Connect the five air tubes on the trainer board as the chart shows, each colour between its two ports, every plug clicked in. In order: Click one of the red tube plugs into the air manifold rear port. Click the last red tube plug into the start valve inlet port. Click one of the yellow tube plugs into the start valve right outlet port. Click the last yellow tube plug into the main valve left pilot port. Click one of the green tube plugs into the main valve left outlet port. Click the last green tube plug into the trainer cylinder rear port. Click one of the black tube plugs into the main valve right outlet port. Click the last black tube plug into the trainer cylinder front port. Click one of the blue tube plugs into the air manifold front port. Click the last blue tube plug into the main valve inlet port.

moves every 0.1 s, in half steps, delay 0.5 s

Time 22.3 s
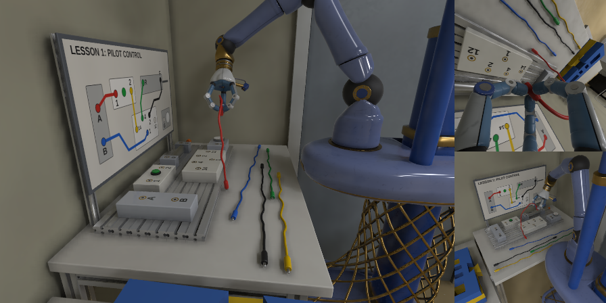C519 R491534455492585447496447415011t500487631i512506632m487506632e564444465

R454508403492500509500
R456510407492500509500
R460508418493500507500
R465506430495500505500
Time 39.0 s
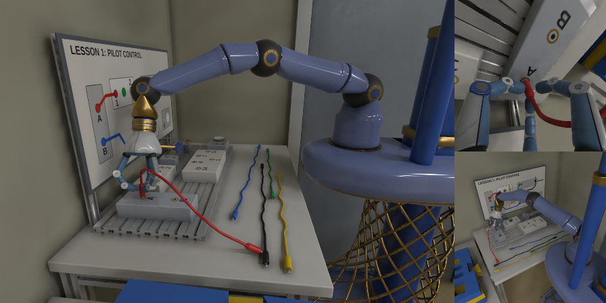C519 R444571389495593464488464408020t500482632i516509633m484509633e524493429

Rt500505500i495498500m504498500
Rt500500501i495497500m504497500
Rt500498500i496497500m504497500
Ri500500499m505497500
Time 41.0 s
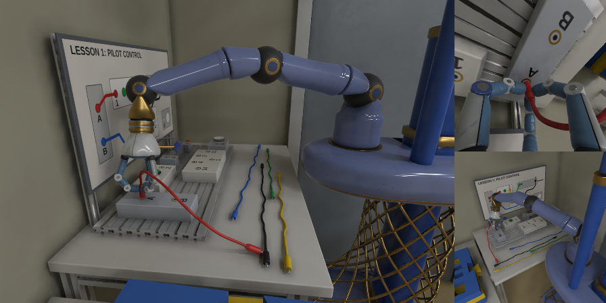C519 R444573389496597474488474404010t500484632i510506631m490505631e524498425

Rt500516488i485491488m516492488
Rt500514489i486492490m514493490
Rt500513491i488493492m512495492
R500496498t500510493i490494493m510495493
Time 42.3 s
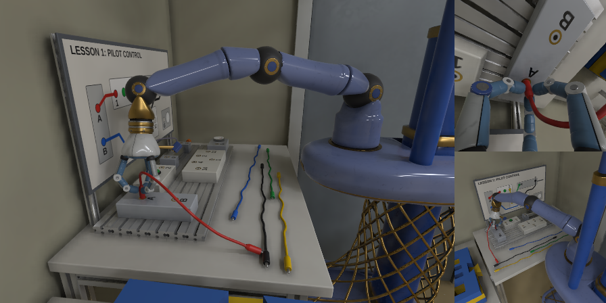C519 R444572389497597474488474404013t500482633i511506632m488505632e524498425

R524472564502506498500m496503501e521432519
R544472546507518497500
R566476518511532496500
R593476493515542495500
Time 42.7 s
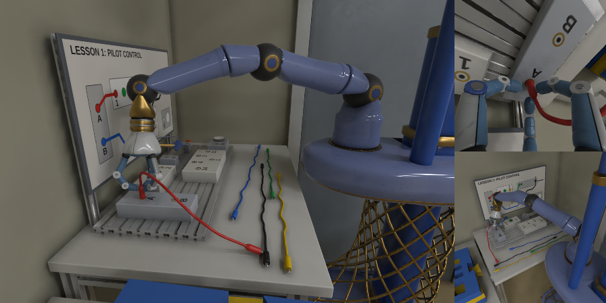C519 R445571394496596474488474404033t500473633i520512632m479511632e524493428

R611476478518548493500
R618480463518550491500
R616484450517552489500
R613490437515552487500
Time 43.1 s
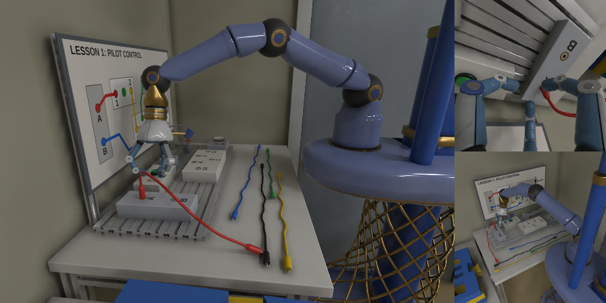C519 R453566403494597478475477406041t500472633i525514632m476514633e532475429

R607494426515552485500
R599502416513554484500
R588508408514558482500e541518429
R573518401510558482500e523536427
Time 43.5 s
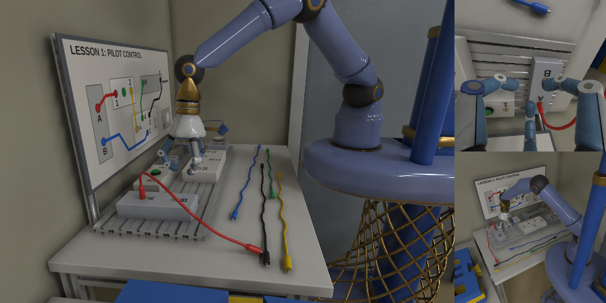C519 R477561396494599491442489419041t500472633i525514632m476514633e550458418

R557530399508556481500
R538540412506550483500
R521548425503544484500
R510556443500534488500
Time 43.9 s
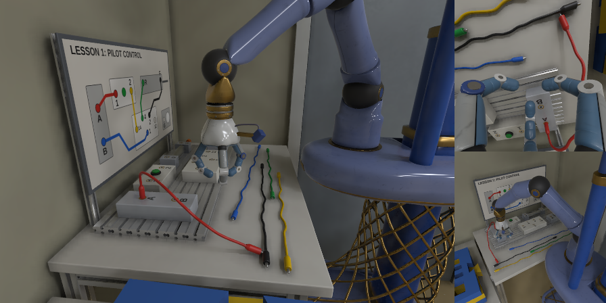C519 R499562380503600502414504449041t500472633i525514632m476514633e562457405

R504558462500522492500
R500552480
R498542491498502500500
R498524500
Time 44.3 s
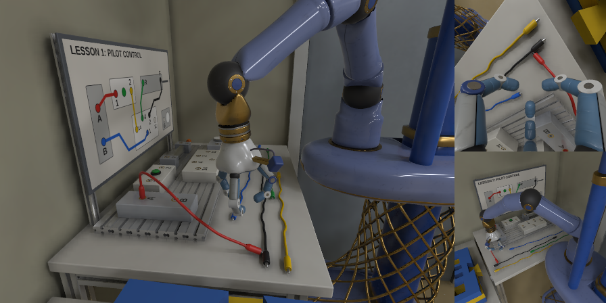C519 R508568362515599504403516481041t500472633i525514632m476514633e562465395

hold
R500500500
hold
R502502500t500504500i498499500m503499500
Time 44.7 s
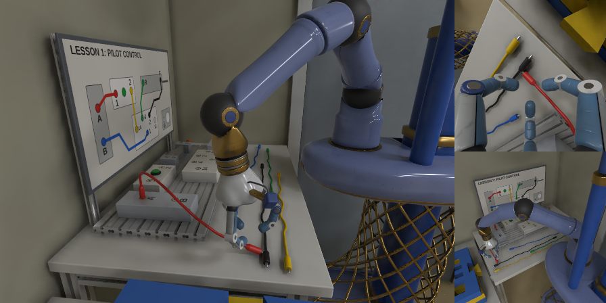C519 R509580355521598502402521495041t500472633i525514632m476514633e557478389

R509508504499502494500t500505500i496498500m504498500
R518516504500506488500
R515526505500504488500t500501499i498499499m502498499
R510530502500502492500t500506497i492495495m509495495
R504526501t500499500i499499500m501499500
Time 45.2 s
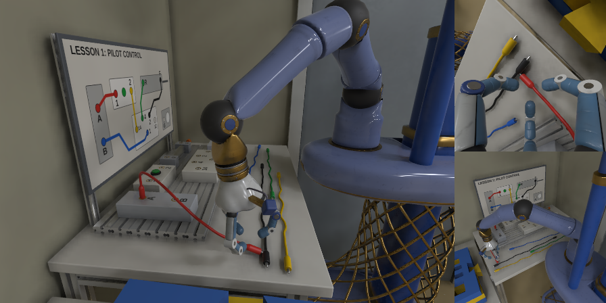C519 R509581355521598501402521495041t500472633i525514632m476514633e556478389

R502520500t500503499i493496498m507496497
Rt500498502i502501503m497502503
Rm497502502
R500500502
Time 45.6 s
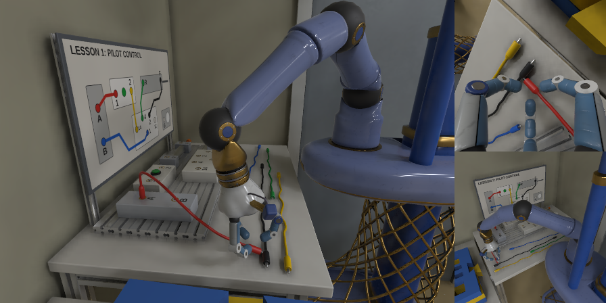C519 R512585356527596501404527497032t500476632i521513632m479512633e555480389

hold
hold
hold
R502496498t500506500i496497500m504497500
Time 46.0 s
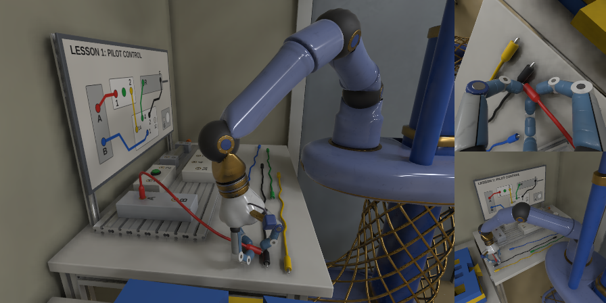C519 R512589356528596500404528498024t500478632i517510631m483510631e553483388

R502494498
Rt500505500i495498500m504497500
R500498500t500504500i495498500m505498500
Rt500503500i495498500m505498500
Rt500504500i495497500m505498500
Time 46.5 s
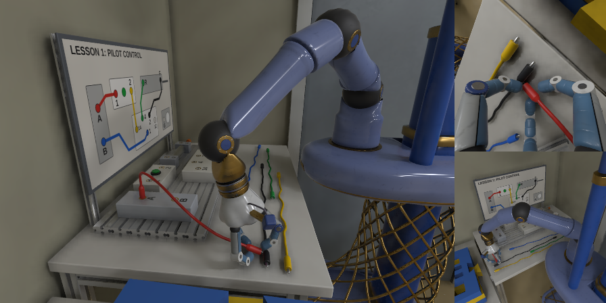C519 R512589356528596500404528498029t500477633i519511633m481511633e553483388

Rt500504500i500500499m500500499
Rt500501498i496498497m503498497
R500500500t500503497i492495494m508496494
Rt500503497i491495494
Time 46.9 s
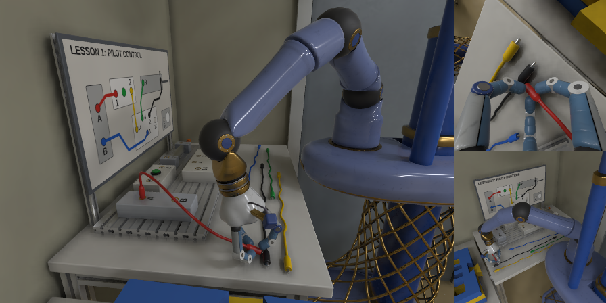C519 R513589355528596500404528498016t500484633i514508633m486508633e553482388

Rm509496495
R500498500t500503498i491497494
R500492500t500503498i490497494m510497494
R500482500t500504498i489497493
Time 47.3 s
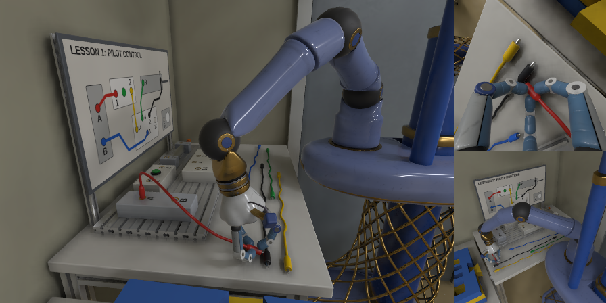C519 R513588355528596500404528498014t500487633i513508633m486508633e553482388

R500472502i489496493m511496493
R500464502i488496492m512496492
R500462502t500501500
R500464500e512484502
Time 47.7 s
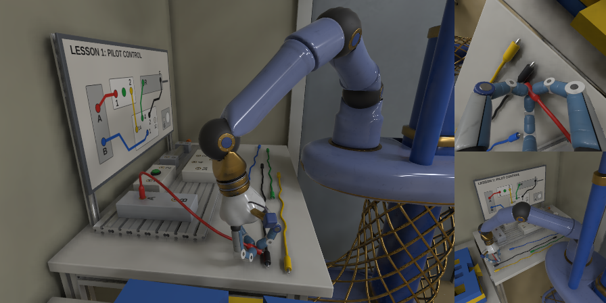C519 R513588355528596500404528498010t500488630i512505632m487506632e553482389

R500478500i487497492
Rm512497492
Ri487498492
Rm513498492
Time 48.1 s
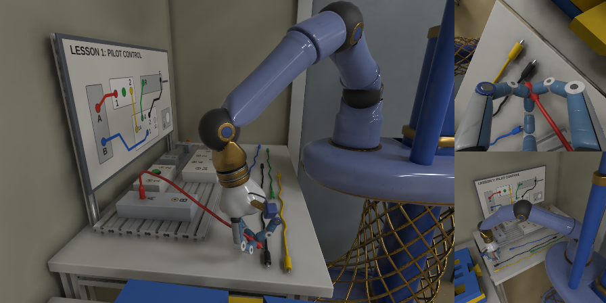C519 R513582356528596500404528498009t500490629i512505632m487505632e555478390

R497498504500502500500
R487494524499506504500t500501500
R476490546500510508500
R466488565502516511500
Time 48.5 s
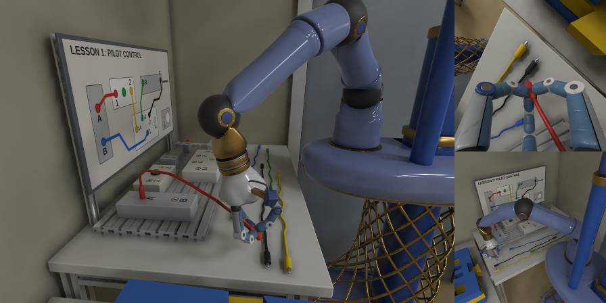C519 R512578356528596500404528498009t500490630i512505632m487505632e556477390

R459486573502522513500
R453486582505528515500
R447484587511528517500
R444484584514518519500
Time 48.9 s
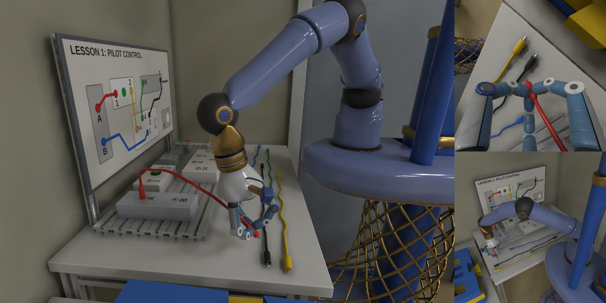C519 R511577359527596499404527500009t500490630i512505632m487505632e556476391

R440484584514506519500m514498491e501494506
R437480581514494521500t500500501i486499491
R435480579512484523500
R432478574509476524500m513498492
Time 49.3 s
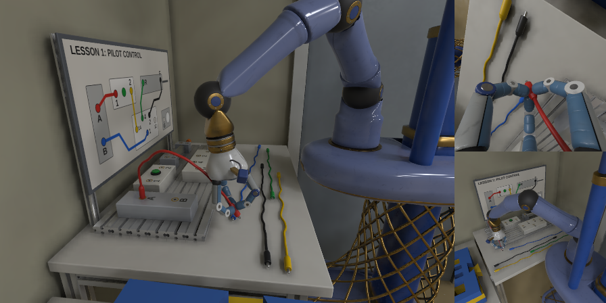C519 R499574377515599499403515521009t500490630i512505632m487505632e555468398

R428476571507470524500
R426474564503466525500
R422474562497464526500
R420476553493462525500
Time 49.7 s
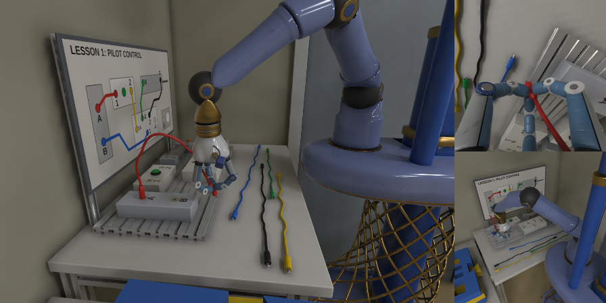C519 R487571393502600507402500521009t500489631i512505632m487505632e555467399

R420478543490460520500
R422484531487458516500
R424490521485458511500
R435500509489460506500m514499491
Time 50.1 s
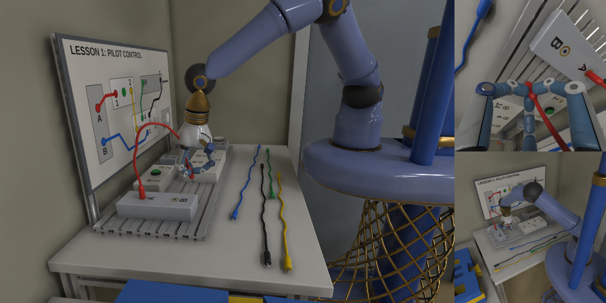C519 R469565410480598507402480495009t500489631i512505632m487505632e551462409

R447512499493464503500
R463520492498470502500
R477524491498478500500
R489516496498488500500
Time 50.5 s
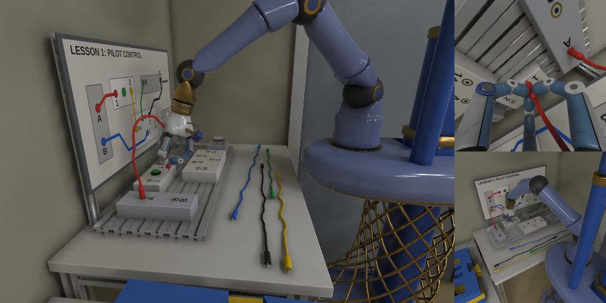C519 R452562417469595491411468469009t500489631i512505632m487505632e542463425

Re496506497
R502500498500500502500t500499500
hold
Rt500504497i489496493m511495493
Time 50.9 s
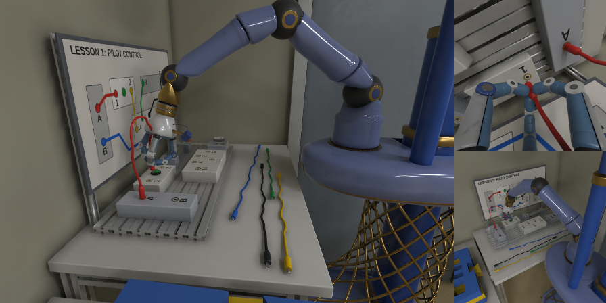C519 R443565416471594483419466452009t500489631i512505632m488506632e536469431

hold
R500498500
hold
R498506500496500499500
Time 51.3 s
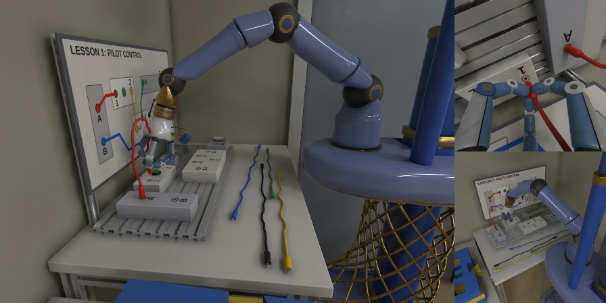C519 R443566415471594482421466449009t500489631i512505632m488506632e534471431

R494516499495498497500
R494518501495498497500i488497492
R494512501
R494506501
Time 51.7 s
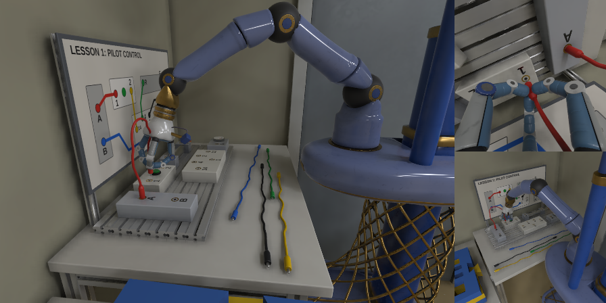C519 R443566416471594481421466449009t500489631i512504632m487505632e534471431

R494504501
R496504501m512496492
R500506502t500503498
R500504500
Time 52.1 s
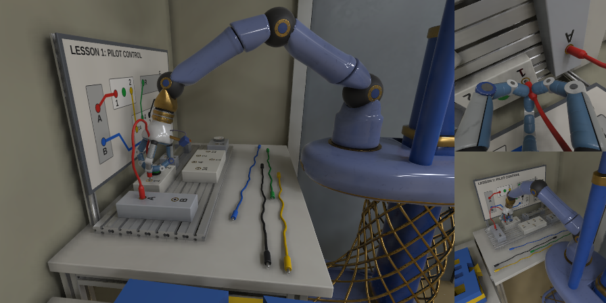C519 R442569415473594478421465450009t500489631i512504632m487505632e532474432

hold
hold
R500504500500502500500
R502508500500502502500
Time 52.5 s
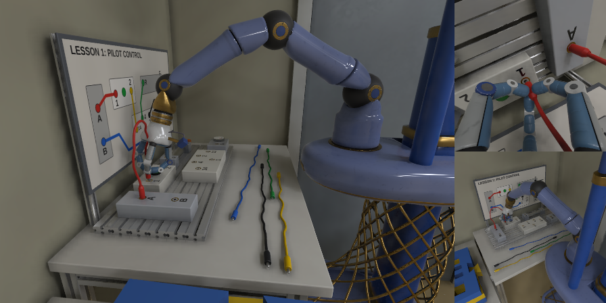C519 R441570416473594478421465450009t500489630i512505632m487505632e531475433

R502508500502502502500
R504508501502504502500
R502508500500504502500
R502508502500504502500
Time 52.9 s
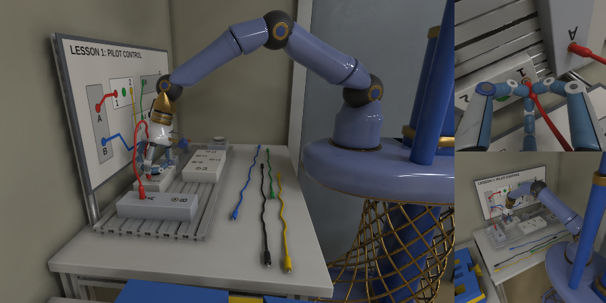C519 R441571416472594478421465450009t500489630i512504632m487505632e531476433

R502508502t500502499m512496492
R502508500i487497492
hold
hold
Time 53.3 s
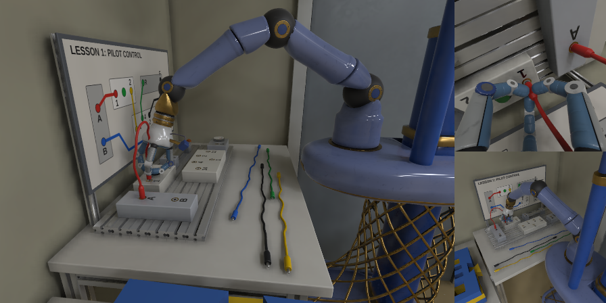C519 R441571416470593479420463452009t500489630i513505632m488506632e532474432

Rt500501500i493499497m506498497
Rt500499500i499500500m501500500
Ri501500500m499500500
Rt500498500i502501500m499501500
Rt500497500m498501500
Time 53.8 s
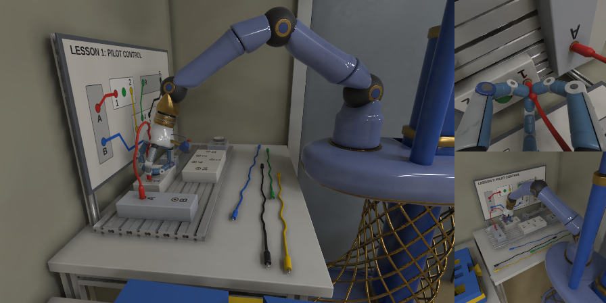C519 R441571416469593479420463453009t500489630i513505632m488506632e532474432

R500502500t500497500i502502500m498502500
Rt500497500i502502500m498502500
Rm499501500
R498498500500498500500t500498501i501502500
R495494497502498500500t500498502m500501501
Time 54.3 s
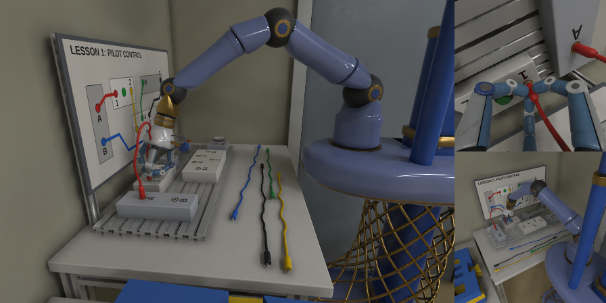C519 R441572416469593480420463453013t500487630i515505632m486506632e532474432

R493492494502498500500t500498502i500502501
R491492492502496498500t500498501
R493494494
hold
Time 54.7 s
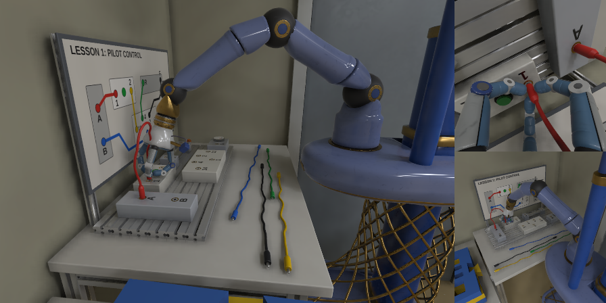C519 R441572416469593480420463453018t500485630i516507632m484508632e532474432

R500498500
hold
hold
Rt500505501i495498500m505498500
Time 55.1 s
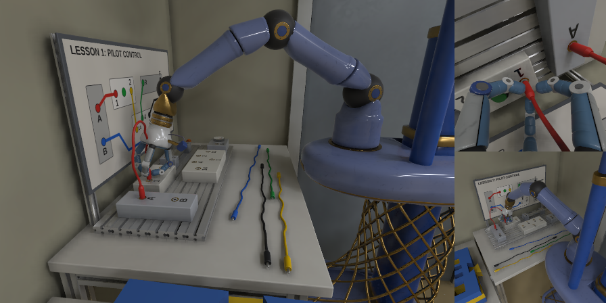C519 R440571415470593480421464450021t500482632i516509633m484509633e531476431

hold
Rt500499500i495497500m505497500
Ri499499499m505497499
Rt500504498i495497497m504498497
Rt500511494i488494491m511494491
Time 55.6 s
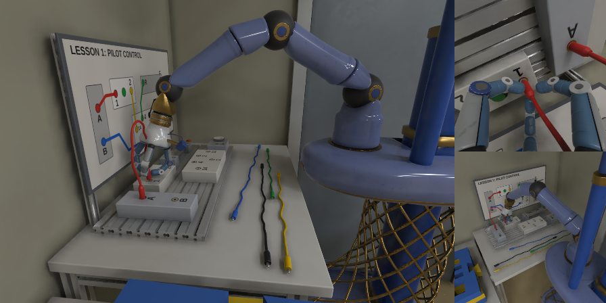C519 R440571415470593480421464450021t500482632i516509633m484509633e531476431

Rt500515492i484491488m514492488
Rt500515490i484490486m515491486
R496498499503500496500t500517489i483490485m517490485
R494500499509500487500t500518487i482489483m518490483
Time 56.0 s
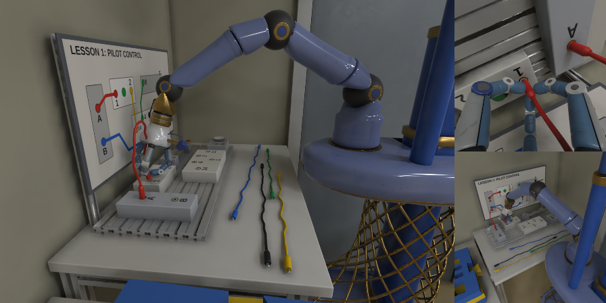C519 R440571415470593480421464450014t500482633i513507633m489506633e531476431

R494504499511500486500i482490484
R494508499506500491500i483490485
R496514499m518490484
R496518499
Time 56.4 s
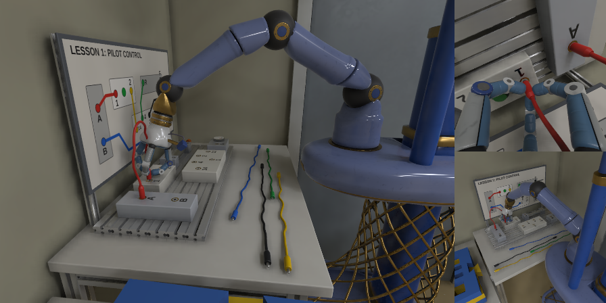C519 R440571415470594480421465450010t500483633i510506632m490505632e531476431

R496518497
R496518497
R496516499
hold
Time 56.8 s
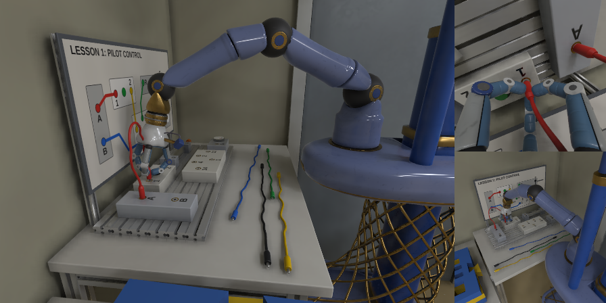C519 R440571415478597486419474448009t500484633i510506631m490505631e529481429

hold
R498502500
R500494500
Rt500518486i483490487m518490485
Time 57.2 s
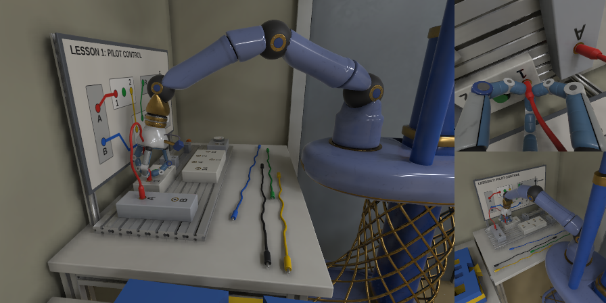C519 R440573415479597486418474448009t500484632i510506630m490505631e528482429

R500494500
hold
hold
Rt500510493i491494494m510495493
